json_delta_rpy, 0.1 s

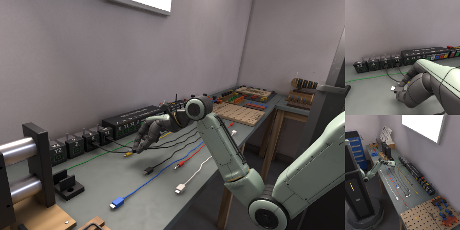R 149 -584 67, 50 -28 -82, -49 -87 0, 4, tips 20 40 148, 22 73 149, 8 54 76, -14 52 68. Base. Camera 631 -128 425, -78 -53 -33, -58 81 9

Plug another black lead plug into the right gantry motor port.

{"arm": {"position": {"x": 11.5, "y": -3.3, "z": 0.5}, "rotation": {"roll": 0.0, "pitch": -0.1, "yaw": -5.3}, "grip": 0.00, "index": {"index_x": -0.2, "index_y": -1.0, "index_z": -0.5}}}
